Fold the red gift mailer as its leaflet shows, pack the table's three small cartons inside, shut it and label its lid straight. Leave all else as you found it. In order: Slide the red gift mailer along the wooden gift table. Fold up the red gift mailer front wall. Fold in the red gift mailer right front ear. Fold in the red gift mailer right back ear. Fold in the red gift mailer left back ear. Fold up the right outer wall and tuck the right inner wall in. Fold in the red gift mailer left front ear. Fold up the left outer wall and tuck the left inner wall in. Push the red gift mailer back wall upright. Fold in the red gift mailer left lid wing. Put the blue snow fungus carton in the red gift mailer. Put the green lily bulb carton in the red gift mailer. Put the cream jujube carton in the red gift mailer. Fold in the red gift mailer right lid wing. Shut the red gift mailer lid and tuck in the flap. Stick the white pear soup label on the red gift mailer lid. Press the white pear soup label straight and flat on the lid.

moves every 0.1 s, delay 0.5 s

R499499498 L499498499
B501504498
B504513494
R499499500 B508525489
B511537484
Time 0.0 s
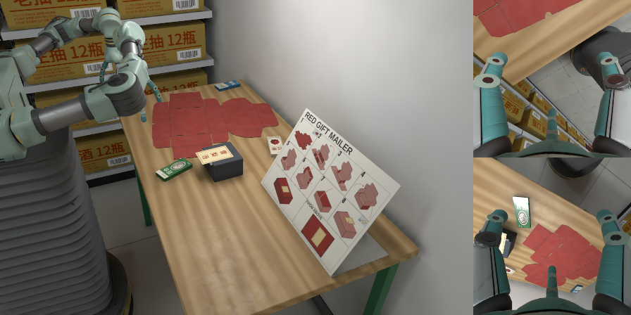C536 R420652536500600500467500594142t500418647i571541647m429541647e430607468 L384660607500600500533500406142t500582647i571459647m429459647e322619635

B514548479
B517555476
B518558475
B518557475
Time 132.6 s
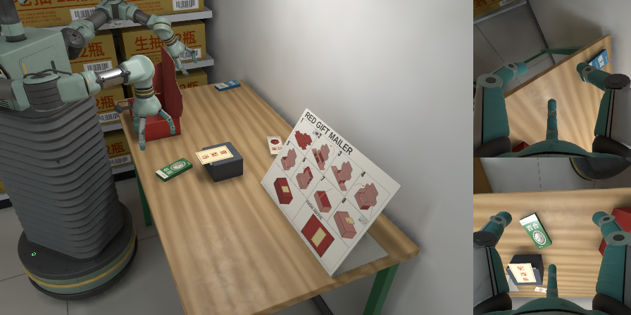C536 R427675527500600498516502599136t500424647i566538647m435538647e370615486 L438683702538590522578456545087t500552647i545474647m456474647e352616718

Le503518501
Le503517500
hold
hold
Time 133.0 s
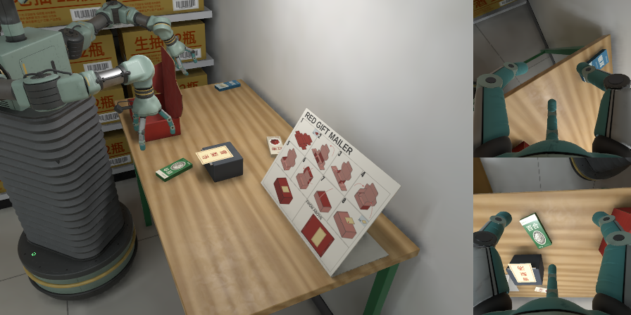C536 R427675527500600498516502599136t500424647i566538647m435538647e370615486 L438683702538590522578456545087t500552647i545474647m456474647e352622719

hold
hold
hold
L514498499
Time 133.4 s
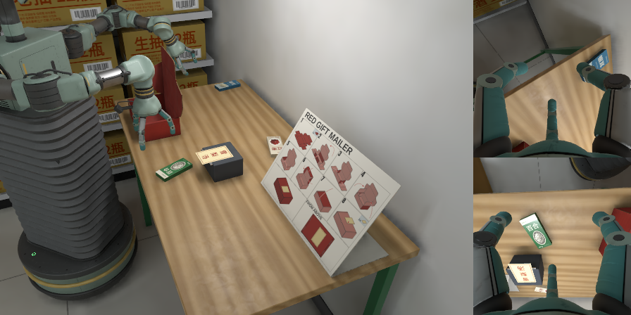C536 R427675527500600498516502599136t500424647i566538647m435538647e370615486 L438683702538590522578456545087t500552647i545474647m456474647e352628719

L531497500
L548496500
L557495499
L561494499e555500476
L561493499e556499473
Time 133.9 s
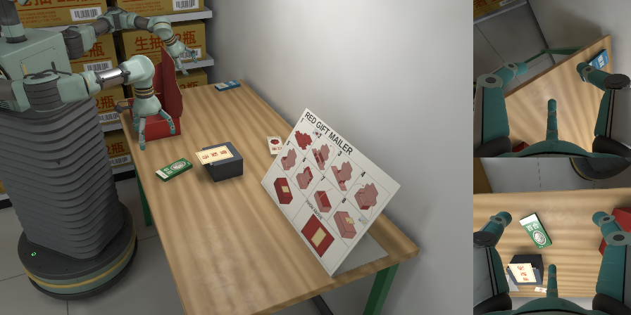C536 R427675527500600498516502599136t500424647i566538647m435538647e370615486 L438683702538590522578456545087t500552647i545474647m456474647e352629719

Re501499502 L561493500e556496469
L561494500
L562494500500499499500
L561495500
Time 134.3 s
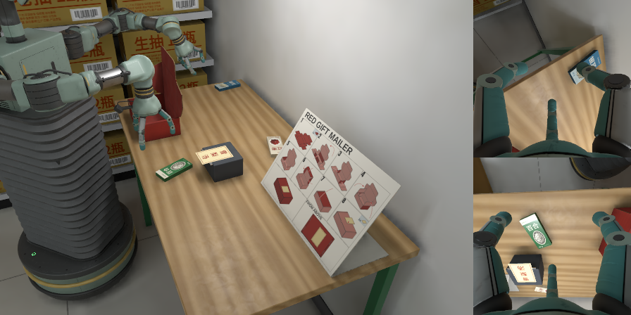C536 R427675527500600498516502599136t500424647i566538647m435538647e370615486 L451682702538590522578456545087t500552647i545474647m456474647e362630716

L555503500
L546509499
L529510500
L514506500
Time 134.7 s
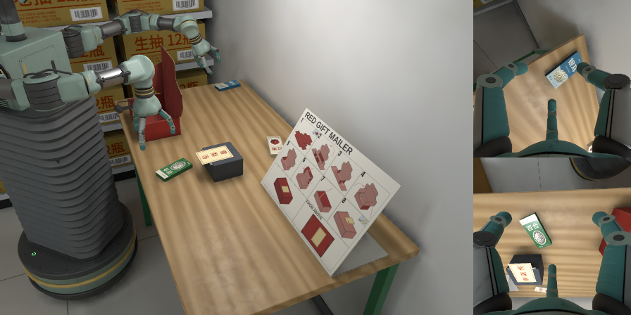C536 R427675527500600498516502599136t500424647i566538647m435538647e370615486 L470681702538590521578457545087t500552647i545474647m456474647e380629707

hold
hold
L498498499
hold
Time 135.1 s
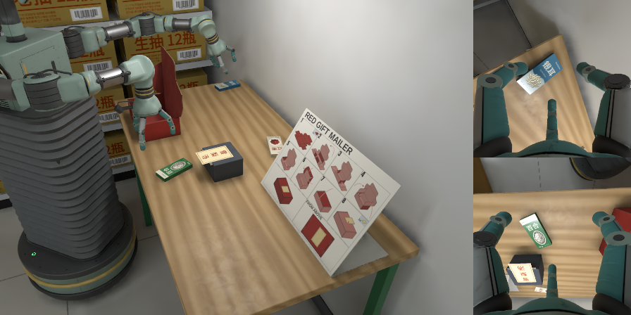C536 R427675527500600498516502599136t500424647i566538647m435538647e370615486 L488681702538590521578457546087t500552647i545474647m456474647e396629694

hold
hold
L499497499
hold
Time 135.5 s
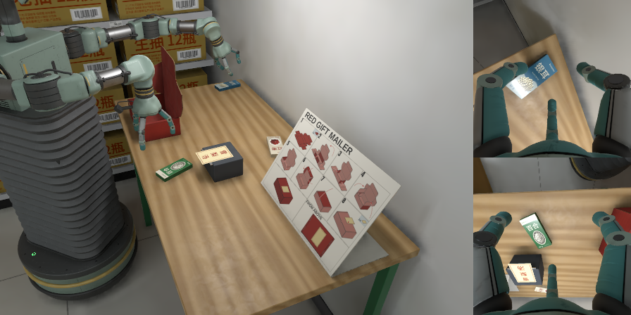C536 R427675527500600498516502599136t500424647i566538647m435538647e370615486 L493684702538590522577456546087t500552647i545474647m456474647e399630690

hold
hold
hold
L499510498
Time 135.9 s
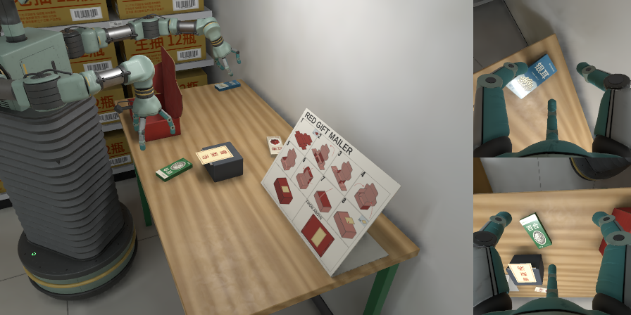C536 R427675527500600498516502599136t500424647i566538647m435538647e370615486 L493684702538590522577456546087t500552647i545474647m456474647e400630689

L500523497500501500500
L501535497500502500500
L501538497t500499500i499501500m501501500
L501534498501502500500i499500500m499500500
L499528498m501501500
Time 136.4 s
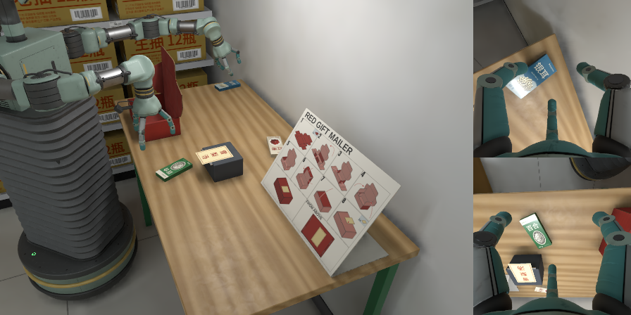C536 R427675527500600498516502599136t500424647i566538647m435538647e370615486 L494683702538590522577456546087t500552647i545474647m456474647e400630689

L498522498
L497519499t500496500i497502500m504502500
L497513499t500497500i496502500
L496507498t500493499i492505499m508504499
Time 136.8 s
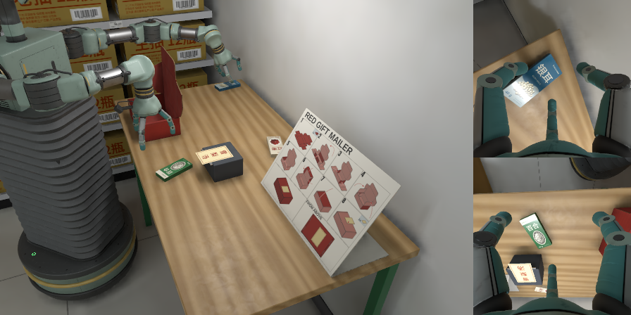C536 R427675527500600498516502599136t500424647i566538647m435538647e370615486 L494694702538590521578456544087t500552647i545475647m456475647e401634688

L496502498t500495500i495502500m504502500
L496502498t500495500i495502500m505502500
L496501499t500495500i495501500m504502500
L496502499t500495500
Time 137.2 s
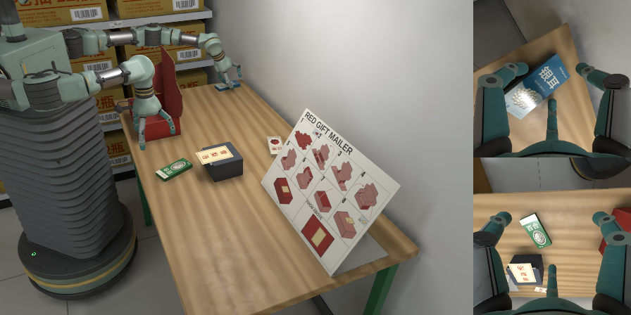C536 R427675527500600498516502599136t500424647i566538647m435538647e370615486 L495702701538590521579456543083t500549647i543475647m458476647e401638687

Lt500495500i495501501m505501501
Lt500499499i498499500m502499500
Lt500495499i493502499m507502499
Lt500494498i490503498m509503498
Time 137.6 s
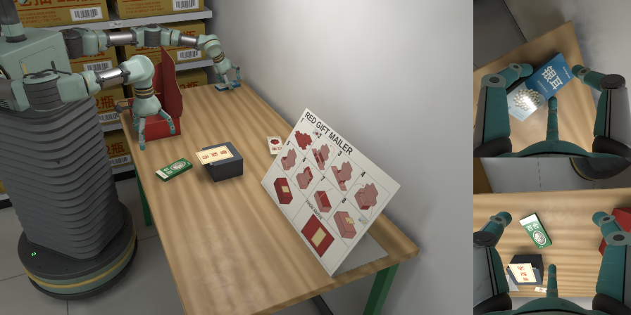C536 R427675527500600498516502599136t500424647i566538647m435538647e370615486 L494703701539590521579456543071t500543647i539480646m462480646e401639687

L498500499t500492499i488504498m512505498
Lt500494499i488504498
hold
hold
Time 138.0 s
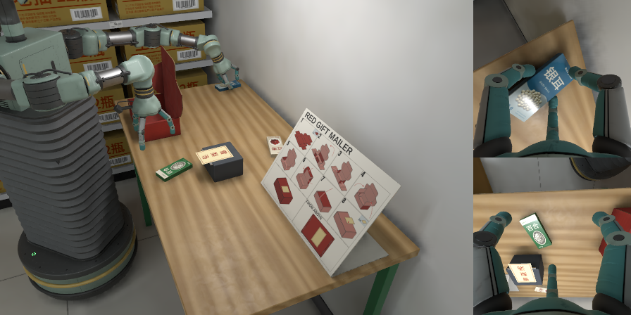C536 R427675527500600498516502599136t500424647i566538647m435538647e370615486 L494703701539590521579456543063t500538647i536482646m465482646e401639687

Lm511502498
hold
hold
hold
